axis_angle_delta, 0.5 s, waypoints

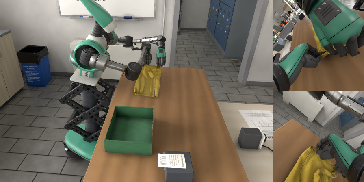R 398 220 871, 0 3 -100, 1 100 3, 0, tips 16 49 121, 22 59 126, 4 53 124, -13 49 122, -27 51 109. L 515 210 871, 1 -2 -100, 0 100 -2, 0, tips 21 -53 119, 22 -61 127, 5 -47 121, -13 -49 122, -28 -51 109. Base. Camera 482 -1511 1597, -7 87 -49, 100 9 1

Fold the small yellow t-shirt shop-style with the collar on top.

right position: -0.1 -0.8 1.2; rotation: -0.88 0.43 0.19 0.1; thumb: 0.5 3.0 -1.9; index: -0.3 -2.7 -1.2; middle: 0.1 -1.0 -0.5; ring: 0.0 0.0 0.0; little: -0.1 0.1 0.0
left position: -0.1 -0.8 1.4; rotation: 0.81 0.59 0.00 0.3; thumb: 0.1 -2.5 -1.7; index: -0.3 2.9 -1.3; middle: 0.0 0.2 -0.2; ring: 0.0 0.0 0.0; little: 0.0 0.0 0.0
base: -0.1 0.0 0.0
